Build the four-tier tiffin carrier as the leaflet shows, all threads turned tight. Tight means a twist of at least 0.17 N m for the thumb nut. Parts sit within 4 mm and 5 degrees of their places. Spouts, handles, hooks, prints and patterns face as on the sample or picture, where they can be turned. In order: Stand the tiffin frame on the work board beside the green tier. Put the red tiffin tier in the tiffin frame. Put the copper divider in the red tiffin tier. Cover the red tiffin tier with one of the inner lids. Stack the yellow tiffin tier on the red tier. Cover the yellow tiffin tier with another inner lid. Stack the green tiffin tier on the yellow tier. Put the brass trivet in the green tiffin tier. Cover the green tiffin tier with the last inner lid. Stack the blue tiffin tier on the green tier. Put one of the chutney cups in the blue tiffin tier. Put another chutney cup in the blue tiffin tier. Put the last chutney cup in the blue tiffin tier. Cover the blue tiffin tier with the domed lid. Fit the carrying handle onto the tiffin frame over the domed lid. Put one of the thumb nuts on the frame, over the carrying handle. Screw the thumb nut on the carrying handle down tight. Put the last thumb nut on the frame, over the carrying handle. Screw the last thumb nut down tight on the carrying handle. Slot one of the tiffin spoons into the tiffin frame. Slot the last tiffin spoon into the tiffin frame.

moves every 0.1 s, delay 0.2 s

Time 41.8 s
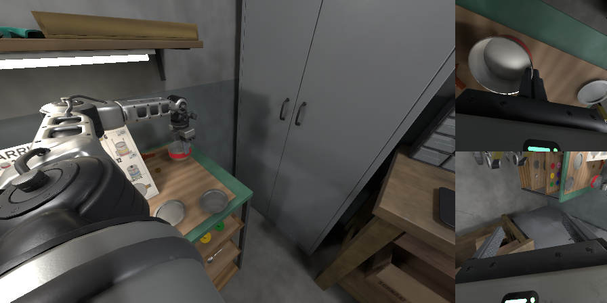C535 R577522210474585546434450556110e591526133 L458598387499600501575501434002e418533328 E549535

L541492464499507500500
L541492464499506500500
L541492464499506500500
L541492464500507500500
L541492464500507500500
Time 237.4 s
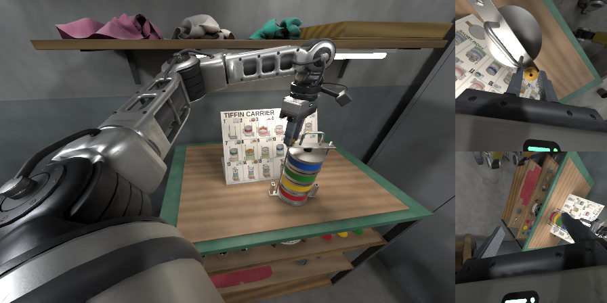C535 R577521209475585546434450556110e591526133 L550559347500600500431500427029e478515343 E549535

L500500500500445500500
L501500500500445500500
L500500500500446500500e500494498
L500500500500446500500
L500500500500449500500
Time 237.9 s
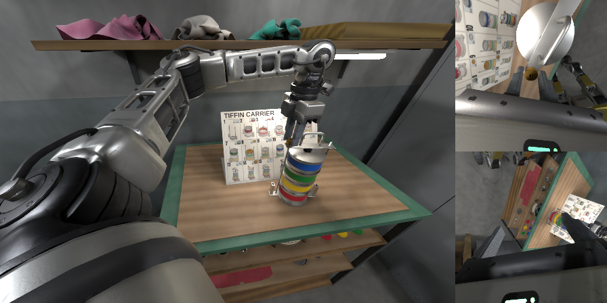C535 R577522209475585546434450556110e591527133 L550559347500600500528500404029e478513342 E549535

L500500500500466500500
L500500500500486500500
L500500500500496500500
hold
hold
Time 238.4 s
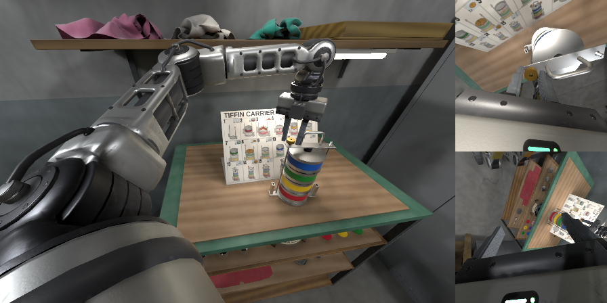C535 R577521209475585546434450556110e591526133 L550559347500600500585500447029e478510342 E549535

L500500500500523500491
L500500500500547500500
L500500500500554500500e500502501
L500500500500554500500
L500500500500554500500
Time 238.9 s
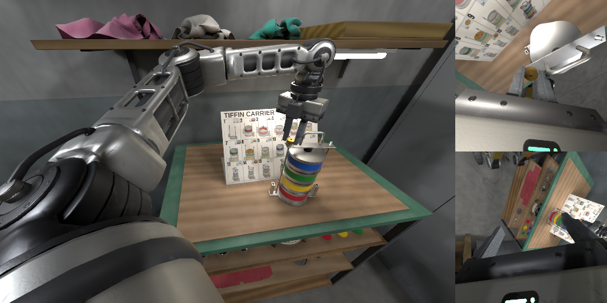C535 R577521209475585546434450556110e591526133 L550559347500600500562500422024e478512342 E549535

L500500500500555500500
L500500500500555500500
L500500500500554500500e500501500
L500500500500554500500
L500500500500551500500
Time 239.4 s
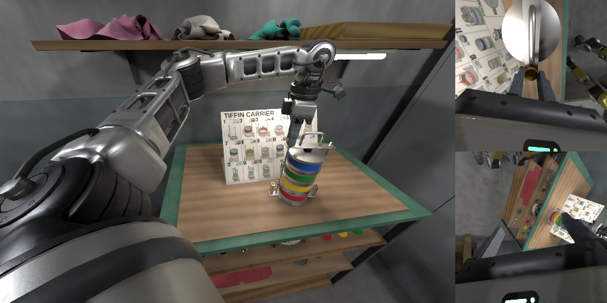C535 R577522209474585546434450556110e591527133 L550559347500600500464500407024e478514342 E549535

L500500500500534500500
L500500500500511500510
L500500500500481500505
L500500501500457500500
L500500501500447500500
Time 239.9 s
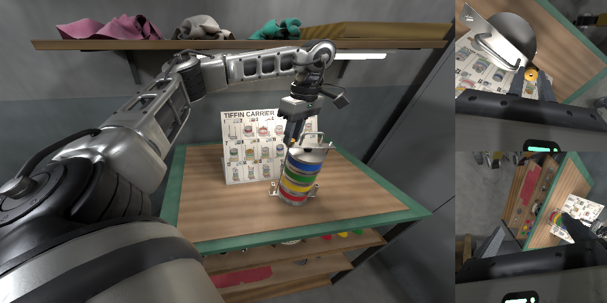C535 R577522209475585546434450556110e591526133 L550559347500600500412500452024e478515343 E549535

L500500500500446500500e499495499
L500500499500446500500
L500500499500446500500
L500500500500445500500
L500500500500445500500e500493498
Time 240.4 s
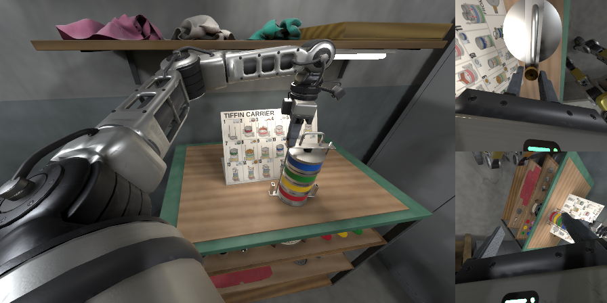C535 R577522209475585546434450556110e591526133 L550559347500600500487500401029e478513342 E549535

L500500500500446500500
L500500500500449500500
L500500500500467500500
L500500500500490500491
L500500500500519500500
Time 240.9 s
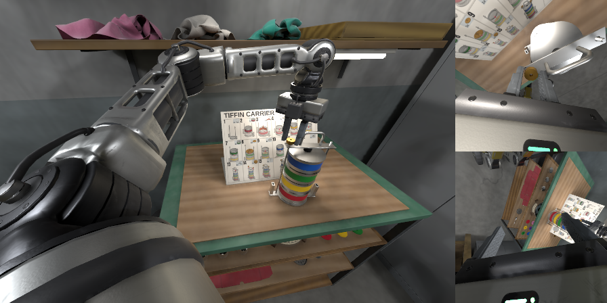C535 R577522209474585546434450556110e591526133 L550559347500600500578500437029e478511342 E549535

L500500500500543500500
L500500500500552500500
L500500500501554500500e500503501
L500500500500555500500
L500500500500554500500
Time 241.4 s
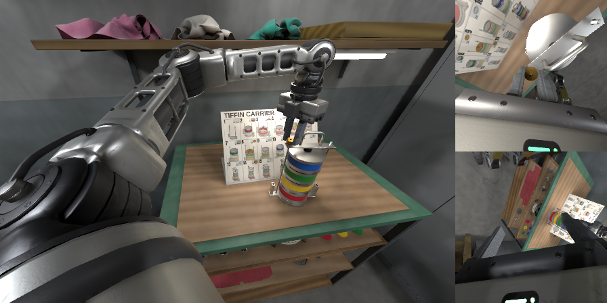C535 R577522209475585546434450556110e591526133 L550559347500600500545500411023e478512342 E549535

L500500500500554500500
L500500500500555500500e500501500
L500500500500555500500
L500500500500551500500
L500500500500533500500
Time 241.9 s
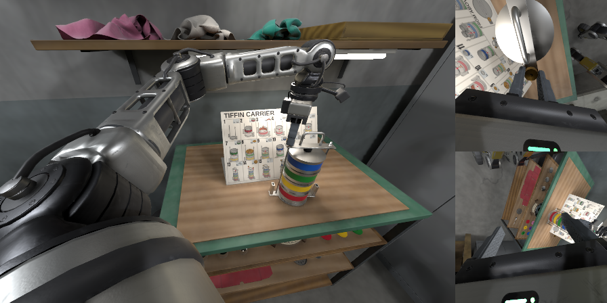C535 R577522209474585546434450556110e591526133 L550559347500600500446500416023e478514342 E549535

L500500500500511500510
L500500500500481500505
L500500500500457500500
L500500500500447500500e499495499
L500500500500446500500
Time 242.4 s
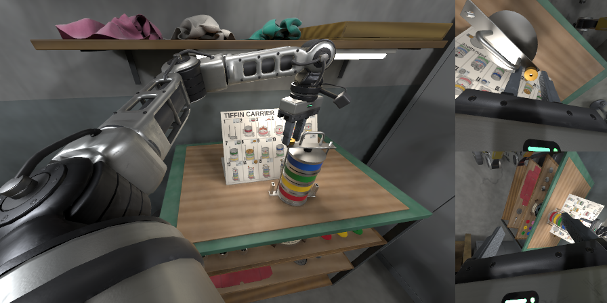C535 R577522209475585546434450556110e591526133 L550559347500600500419500442032e478515343 E549535

L500500500500446500500
L500500500500446500500
L500500500500446500500e500493498
L500500500500445500500
L500500500500445500500
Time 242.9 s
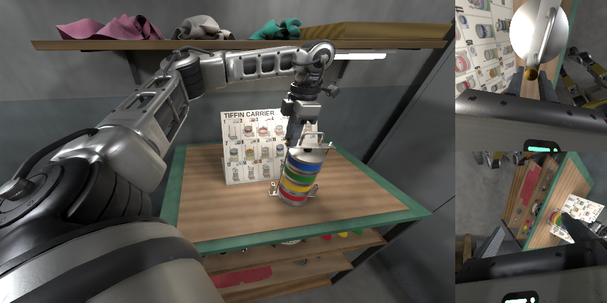C535 R577522209475585546434450556110e591526133 L549559347500600500508500400028e478513342 E549535

L500500500500449500500
L501500500500467500500
L501500500500486500500
L500500500500496500500
L499500500500499500500
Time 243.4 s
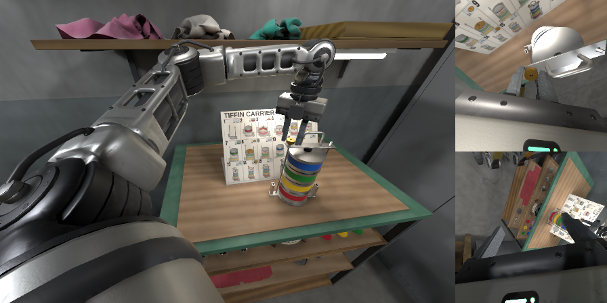C535 R577521209475585546434450556110e591526133 L550559347500600500583500445028e478511342 E549535

hold
L500500500
L500500500500504500492
L500500500500523500500
L500500500500544500500
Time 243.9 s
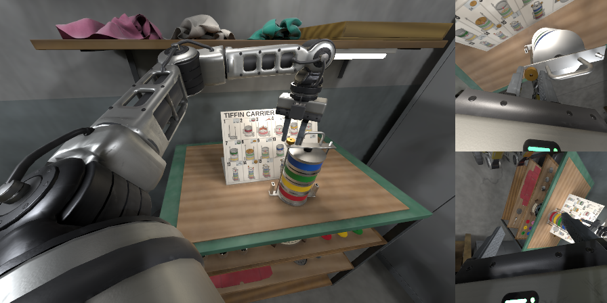C535 R577522209475585546434450556110e591526133 L550559347500600500586500448028e478511342 E549535

L500500500500553500500
L500500500500554500500e500500500
L500500500500554500500
L500500500500555500500
L500500500500555500500
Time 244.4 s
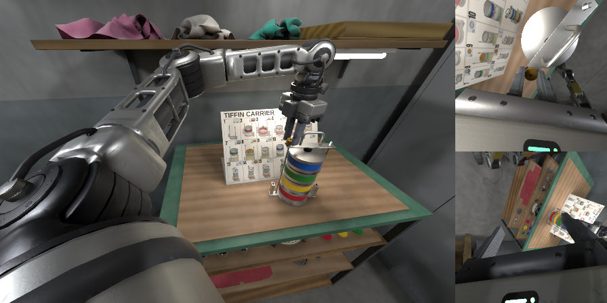C535 R577522209475585546434450556110e591526133 L550559347500600500526500403023e478512342 E549535

L500500500500554500500
L500500500500554500500
L500500500500551500500
L500500500500534500500
L500500500500511500505
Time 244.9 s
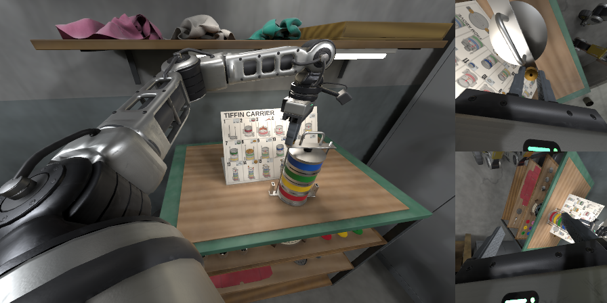C535 R577522209475585546434450556110e591526133 L550559347500600500430500429023e478515343 E549535

L500500500500481500500e499496499
L500500500500457500500
L501500500500447500500
L500500500500446500500
L500500500500446500500
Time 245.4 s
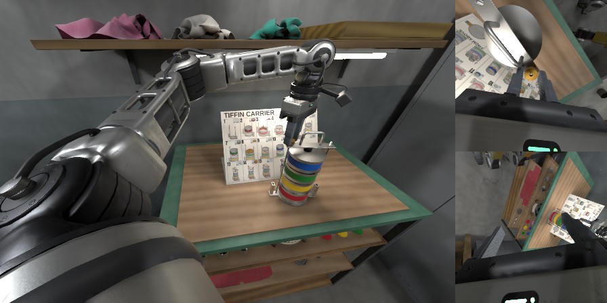C535 R577521209474585546434450556110e591526133 L550559347500600500431500427028e478514342 E549535

L500500500500446500500e499495499
L500500500500445500500
L500500500500445500500
L500501500500446500500
L500500500500449500500e499493498
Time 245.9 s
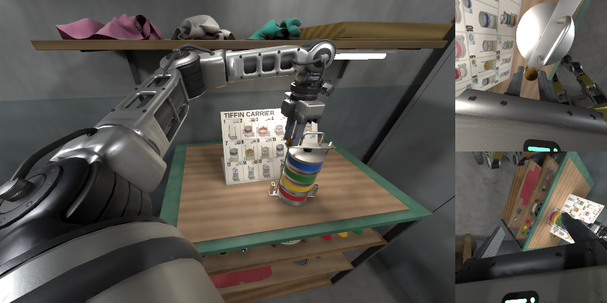C535 R577522209475585546434450556110e591526133 L550559347500600500528500404028e478512342 E549535

L500500500500467500500
L500499500500490500492
L500500500500519500500
L500500500500543500500
L500500500500552500500
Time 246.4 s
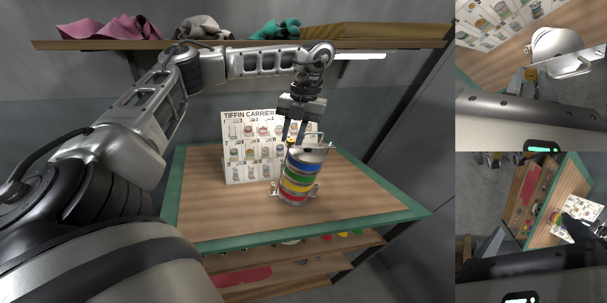C535 R577522209474585546434450556110e591526133 L550559347500600500584500445024e478510342 E549535

L500500500500554500500
L500500500500555500500
L500500500500554500500e500501500
L500500500500554500500
L500500500500555500500
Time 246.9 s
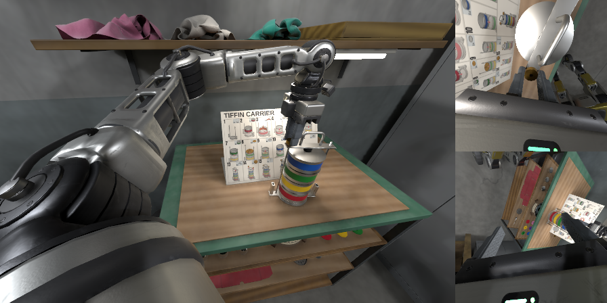C535 R577522209475585546434450556110e591526133 L550559347500600500505500400024e478513342 E549535

L500500500500555500500
L500500500500551500500
L500500500500533500500
L500500500500511499510
L500500500500481500505
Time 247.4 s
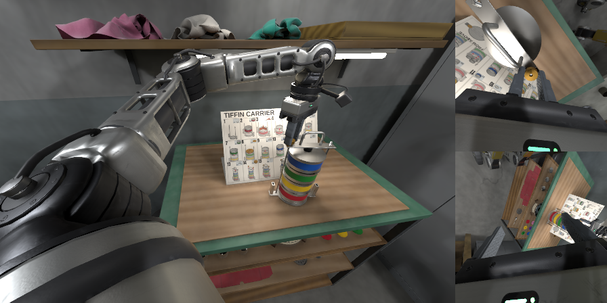C535 R577521209475585546434450556110e591526133 L550559347500600500417500444024e479515343 E549535

L500500500500457500500e500494499
L500500500500447500500
L500500500500446500500
L500500500500446500500
L500500500500446500500
